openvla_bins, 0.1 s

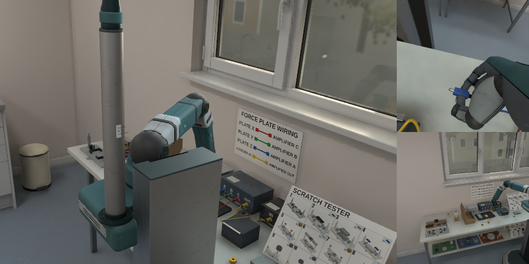R 19 372 1682, 36 93 7, -89 36 -29, 3, tips 18 34 106, 18 59 107, 6 45 63. Base. Camera 1012, 6 -93 -36

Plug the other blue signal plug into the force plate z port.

129 123 129 131 143 126 0 128 128 128 128 128 128 128 128 128 128 128 128
